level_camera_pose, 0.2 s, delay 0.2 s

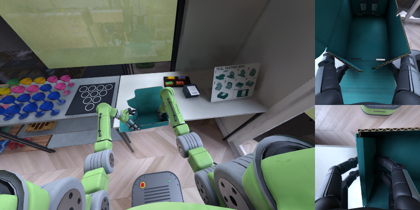R 60 712 453, 0 100 0, -98 0 -19, 26, tips 18 -20 146, 18 22 147, -18 22 146, -18 -19 146. L -158 707 412, 67 73 14, 19 2 -98, 126, tips 18 85 142, 18 -86 142, -18 -54 148, -18 66 146. Base. Head -7 52. Camera 1496, 0 78 62, 100 0 0
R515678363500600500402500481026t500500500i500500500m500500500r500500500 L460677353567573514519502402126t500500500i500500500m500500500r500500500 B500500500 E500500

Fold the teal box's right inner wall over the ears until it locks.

R516679364500600500402500481000t500535480i500453473m500454475r500546470 L461681352566574513519500402126t501494503i500503502m500501501r500496501
